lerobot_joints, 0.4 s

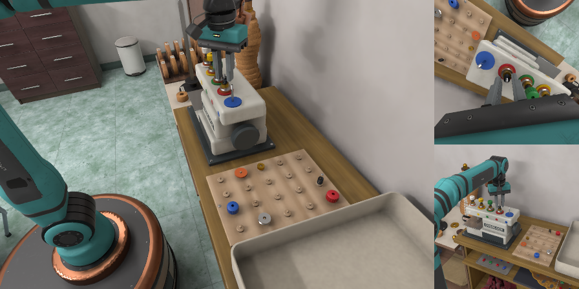R joints 11 -5 100 0 85 -42, 593 -105 219, 0 0 -100, -51 86 0, 21. Camera 300 -634 530, 32 67 -67, 87 -49 -8
{"j1.pos": 11.1, "j2.pos": -5.3, "j3.pos": 100.2, "j4.pos": -0.1, "j5.pos": 85.2, "j6.pos": -41.5, "grip.pos": 19}

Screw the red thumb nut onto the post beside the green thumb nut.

{"j1.pos": 16.5, "j2.pos": -2.4, "j3.pos": 94.1, "j4.pos": -0.1, "j5.pos": 88.4, "j6.pos": -54.6, "grip.pos": 32}
